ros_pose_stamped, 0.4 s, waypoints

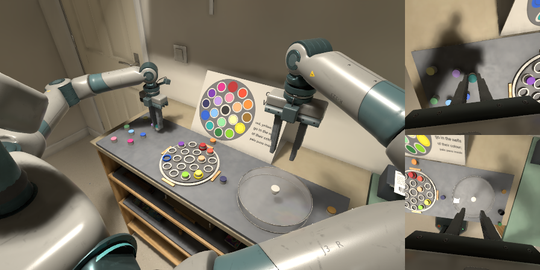R 560 -269 248, 0 0 -100, 0 -100 0, 44. L 638 325 57, 0 0 -100, 0 -100 0, 25. Base. Camera 54 -364 664, 64 47 -61, 58 -81 -1
right_pose: {position: {x: 0.5600, y: -0.2688, z: 0.2477}, orientation: {x: 1.000, y: 0.000, z: -0.001, w: 0.002}}
right_gripper: {position: 0.0440}
left_pose: {position: {x: 0.6375, y: 0.3248, z: 0.0569}, orientation: {x: 1.000, y: -0.001, z: 0.001, w: 0.002}}
left_gripper: {position: 0.0247}
base: {forward: 0.0000, left: 0.0000, turn_left: 0.000}

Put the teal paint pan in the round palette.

right_pose: {position: {x: 0.5598, y: -0.2691, z: 0.2477}, orientation: {x: 1.000, y: 0.000, z: -0.001, w: 0.002}}
left_pose: {position: {x: 0.5389, y: 0.1986, z: 0.0848}, orientation: {x: 1.000, y: -0.001, z: 0.001, w: 0.002}}
left_gripper: {position: 0.0000}
base: {forward: -0.0001, left: 0.0001, turn_left: 0.000}
